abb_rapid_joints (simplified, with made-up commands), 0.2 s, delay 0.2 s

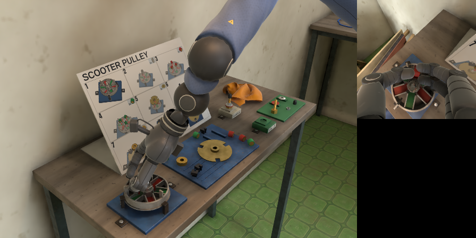R joints 122 11 -113 119 -49 -10 -108, 682 192 69, 40 33 -85, 59 -81 -4, 5, tips 0 -16 159, 15 9 159, -15 14 161. Torso joints 539. Base. Camera 194 655 642, 52 -68 -51, -79 -61 1
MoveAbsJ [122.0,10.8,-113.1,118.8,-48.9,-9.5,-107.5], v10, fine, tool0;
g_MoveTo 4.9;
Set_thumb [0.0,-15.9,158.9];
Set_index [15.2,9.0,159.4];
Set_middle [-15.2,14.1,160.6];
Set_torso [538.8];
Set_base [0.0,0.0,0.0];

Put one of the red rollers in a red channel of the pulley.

MoveAbsJ [123.2,8.0,-113.8,118.3,-51.6,-9.5,-106.8], v60, fine, tool0;
g_MoveTo 0.0;
Set_thumb [0.0,-13.7,157.4];
Set_index [15.2,8.9,159.3];
Set_middle [-15.2,10.1,158.6];
Set_base [-0.1,0.0,0.0];
